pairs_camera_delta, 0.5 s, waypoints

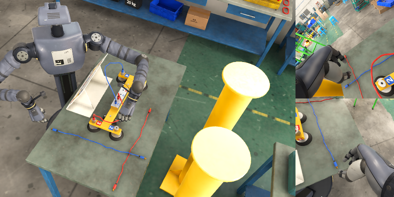R -646 115 1704, 5 20 98, 37 90 -21, 16, tips 16 25 124, 15 68 126, 7 43 74, -10 40 66, -21 39 59. L -152 120 1619, -20 67 72, 39 -62 68, 15, tips 15 -26 124, 15 -68 126, 7 -43 74, -10 -41 65, -21 -39 59. Base. Camera 2478, 11 -62 -78

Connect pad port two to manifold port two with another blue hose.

R: position x=+12 y=+4 z=+19 rotation rx=-13.5 ry=-11.5 rz=+27.6 grip=+1 thumb thumb_x=+0 thumb_y=+0 thumb_z=+0 index index_x=+1 index_y=-1 index_z=+0 middle middle_x=+0 middle_y=+0 middle_z=+0 ring ring_x=+0 ring_y=+0 ring_z=+0 little little_x=+0 little_y=+0 little_z=+0 | L: position x=+106 y=+104 z=+25 rotation rx=-12.9 ry=+17.9 rz=-13.4 grip=-1 thumb thumb_x=-1 thumb_y=+0 thumb_z=+0 index index_x=+0 index_y=+0 index_z=+0 middle middle_x=+0 middle_y=+0 middle_z=+0 ring ring_x=+0 ring_y=+0 ring_z=+0 little little_x=+0 little_y=+0 little_z=-1 | base forward=+0 left=+0 turn_left=+0.0
